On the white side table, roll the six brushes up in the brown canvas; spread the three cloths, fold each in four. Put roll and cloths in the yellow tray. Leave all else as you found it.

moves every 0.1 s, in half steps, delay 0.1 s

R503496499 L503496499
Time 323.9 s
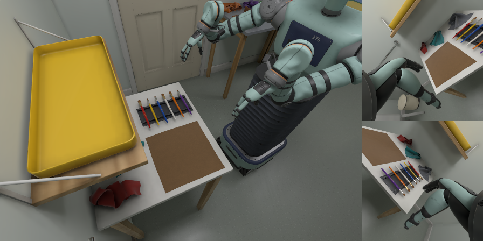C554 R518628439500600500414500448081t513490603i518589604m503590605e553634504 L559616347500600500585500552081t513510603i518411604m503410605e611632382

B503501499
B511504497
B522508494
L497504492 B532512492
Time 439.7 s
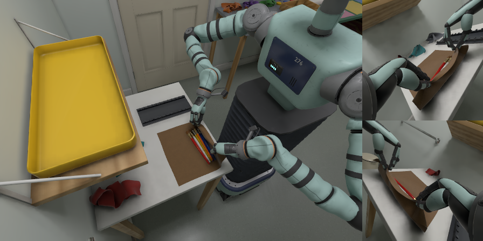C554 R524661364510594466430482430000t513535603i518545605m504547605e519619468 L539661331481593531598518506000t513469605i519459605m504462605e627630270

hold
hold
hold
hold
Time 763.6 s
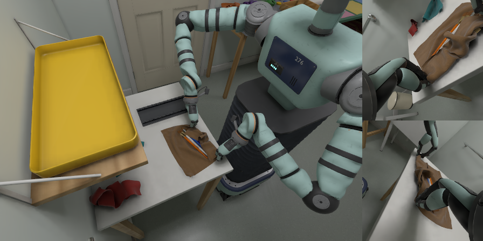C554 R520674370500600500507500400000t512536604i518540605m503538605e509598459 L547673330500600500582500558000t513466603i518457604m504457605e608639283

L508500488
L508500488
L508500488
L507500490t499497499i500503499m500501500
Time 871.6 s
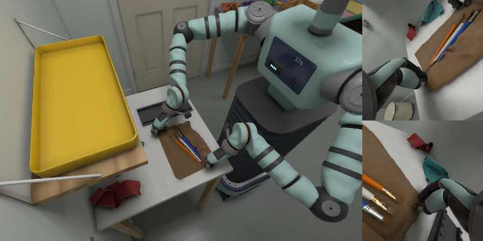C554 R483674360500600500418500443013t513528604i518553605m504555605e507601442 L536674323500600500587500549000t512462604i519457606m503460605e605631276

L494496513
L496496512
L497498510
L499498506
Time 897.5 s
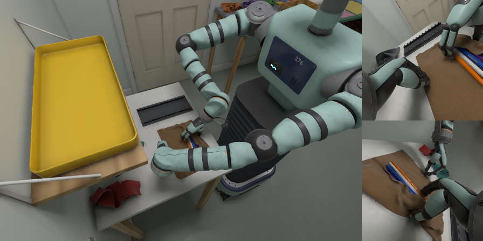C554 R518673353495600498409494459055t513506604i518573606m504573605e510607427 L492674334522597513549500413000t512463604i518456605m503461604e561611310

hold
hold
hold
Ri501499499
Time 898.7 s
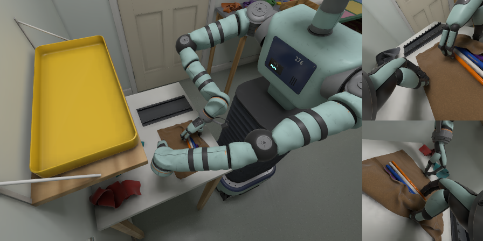C554 R518673353495600498409494459055t513506604i518572605m504573605e510607427 L492674334522597513549500413000t512463604i518456605m503461604e561611310

hold
Ri500499500
hold
hold
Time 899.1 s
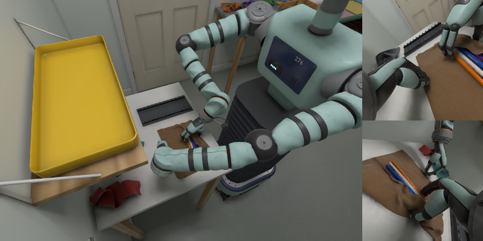C554 R518673353494600498409494459055t513505604i518573605m504573605e510607427 L492674334522597513549500413000t512463604i518456605m503461604e561611310

hold
hold
hold
Ri499500500
Rt500500501i500500501
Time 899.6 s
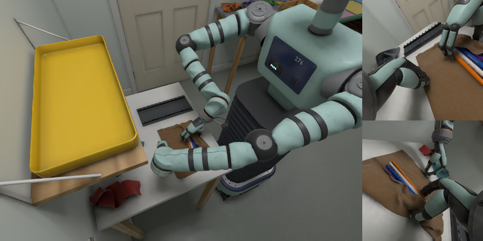C554 R518673353494600498409494459055t513505604i518573605m504573605e510607427 L492674334522597513549500413000t512463604i518456605m503461604e561611310

Rt500500501i500500501
Rt501500500i500499500
Rt500500499i500500499
hold
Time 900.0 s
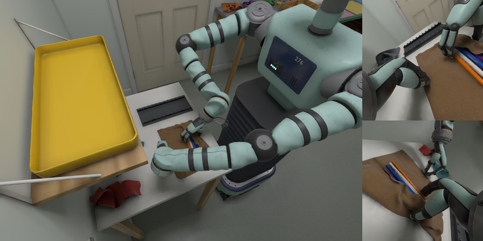C554 R518673353495600498409494459055t513506605i517573606m504573605e510607427 L492674334522597513549500413000t512463604i518456605m503461604e561611310

Ri501500500
hold
Ri500499500
Rt500498501i500500499m500501500
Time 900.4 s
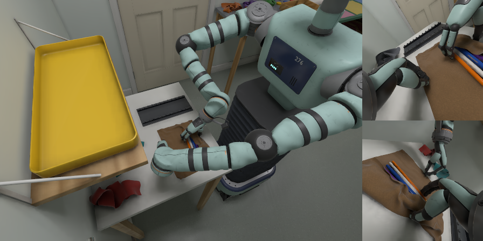C554 R518674353495600498409494459055t513506604i518574605m504573605e510607427 L492674334522597513549500413000t512463604i518456605m503461604e561611310

R500498500501500498500
R500496500502500496500i500501500
R498496499503500495500t500498500
R498496499503500495500t500500499
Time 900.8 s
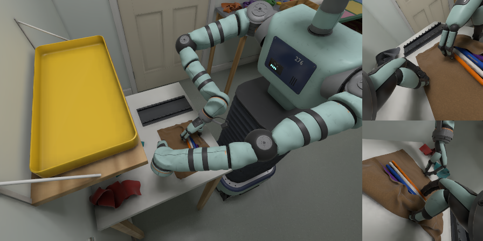C554 R518673353496600498409496459057t513504605i518574605m504574605e510607427 L492674334522597513549500413000t512463604i518456605m503461604e561611310

R502496501502500496500
R504496500t500501500
R506496501
R510498503
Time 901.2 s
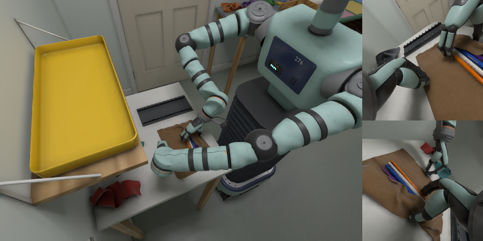C554 R518673353499600500409499459058t513504604i518575605m504574605e509606427 L492674334522597513549500413000t512463604i518456605m503461604e561611310

R511498505
R511498505
R512498504e499498497
R512498504e498498495
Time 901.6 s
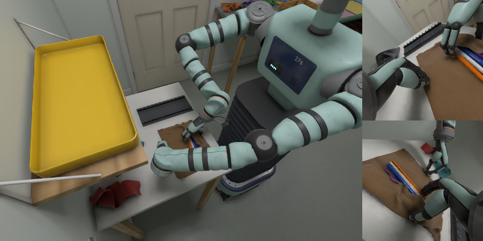C554 R520673354499600500409499459058t513504605i518575605m504574605e510606427 L492674334522597513549500413000t512463604i518456605m503461604e561611310

R511498505499500502500i500498501e499500497
R511498505e500502500
Re502502501
R506498501i500498500
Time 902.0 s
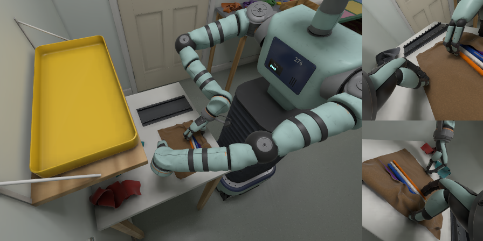C554 R522673355498600499409498459058t513504605i518575606m504574605e509606427 L492674334522597513549500413000t512463604i518456605m503461604e561611309

hold
hold
R502498501
hold
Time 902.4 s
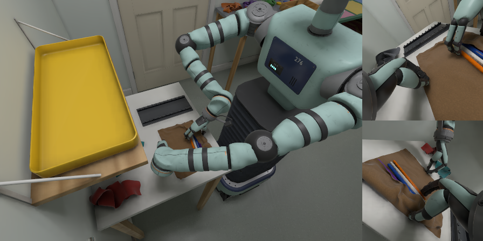C554 R522673355498600499409498459058t513504605i518574606m504574605e510606427 L492674334522597513549500413000t512463604i518456605m503461604e561611310

hold
hold
hold
Ri500499499
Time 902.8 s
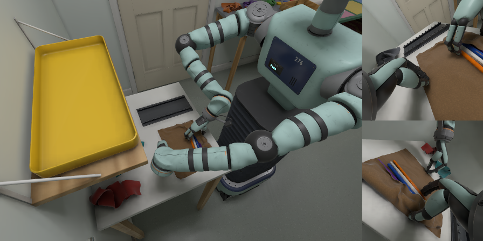C554 R522673355498600499409498459058t513504605i518574606m504574605e510606427 L492674334522597513549500413000t512463604i518456605m503461604e561611310

hold
hold
hold
hold
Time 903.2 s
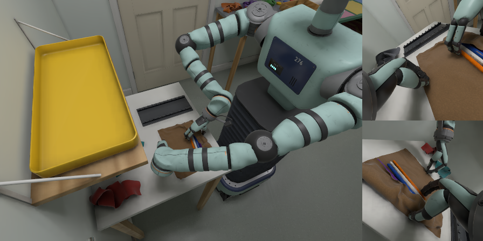C554 R522673355498600499409498459057t513504605i518574605m504574605e510606427 L492674334522597513549500413000t512463604i518456605m503461604e561611310

hold
Ri500499501
hold
hold
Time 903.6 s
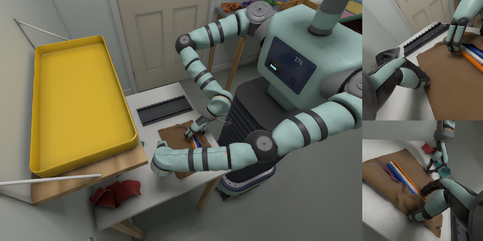C554 R522673355498600499409498459058t513504605i518574605m504574605e510606427 L492674334522597513549500413000t512463604i518456605m503461604e561611310

hold
hold
hold
Ri499500500
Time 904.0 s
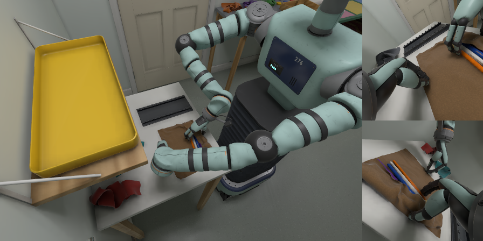C554 R522673355498600499409498459057t513504605i518574606m504574605e510606427 L492674334522597513549500413000t512463604i518456605m503461604e561611310

hold
hold
hold
Ri501499500
hold
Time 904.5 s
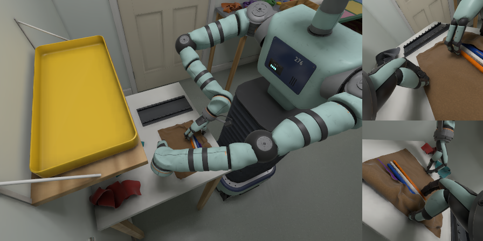C554 R522673355498600499409498459058t513504605i517574605m504574605e510606427 L492674334522597513549500413000t512463604i518456605m503461604e561611310

hold
hold
hold
hold
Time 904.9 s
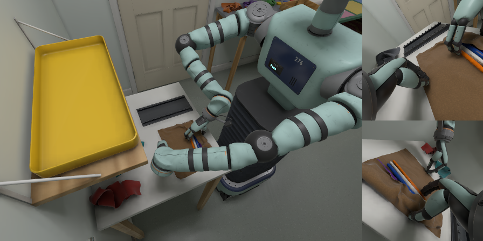C554 R522673355498600499409498459058t513504605i518574605m504574605e510606427 L492674334522597513549500413000t512463604i518456605m503461604e561611310

hold
hold
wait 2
Ri500500499
hold
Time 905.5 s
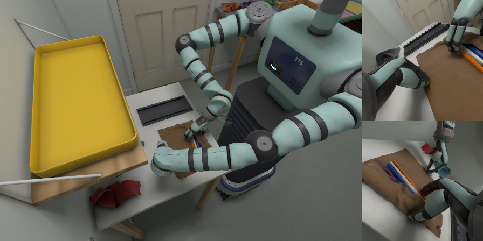C554 R522673355498600499409498459058t513504605i518574605m504574605e510606427 L492674334522597513549500413000t512463604i518456605m503461604e561611310

hold
hold
Ri500500501
hold
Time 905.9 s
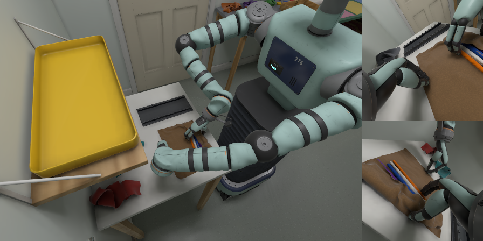C554 R522673355498600499409498459058t513504605i518574604m504574605e510606427 L492674334522597513549500413000t512463604i518456605m503461604e561611310

hold
hold
hold
Ri500499500
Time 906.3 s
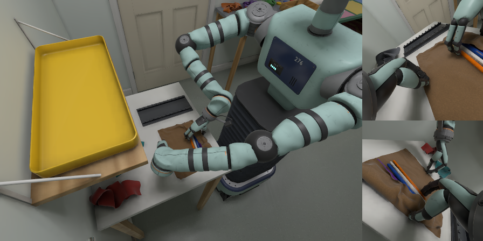C554 R522673355498600499409498459058t513504605i518575605m504574605e510606427 L492674334522597513549500413000t512463604i518456605m503461604e561611310

hold
hold
hold
hold
L508492497
